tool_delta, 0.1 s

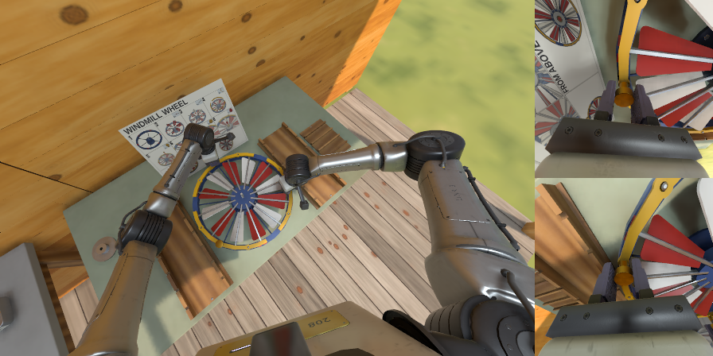R 93 694 233, 0 100 0, -89 0 -46, 27. L -224 694 353, 1 100 0, 35 0 -94, 27. Base. Head -15 69. Camera 801, 0 93 36, 100 0 0

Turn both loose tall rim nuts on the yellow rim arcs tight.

R500500500500500516473 L500500500500500517474 B500500500
